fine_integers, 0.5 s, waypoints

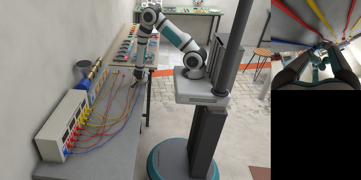R 384 -310 14, -6 -71 -71, -5 -70 71, 38, tips 0 28 100, 14 -1 145, 16 22 107, -17 21 107, -12 0 144. Base. Camera 290 1096 872, 9 -82 -56, -99 -11 0
38386,-31050,1356,23532,-929,-435,3823,0,2804,9955,1377,-55,14508,1567,2155,10732,-1666,2082,10739,-1221,-32,14426,0,0,0

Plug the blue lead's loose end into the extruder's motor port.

39492,-31078,2686,23538,-819,-405,3846,0,2782,10016,-436,56,13418,1605,2143,10784,-1628,2154,10786,545,51,13296,5,8,-2
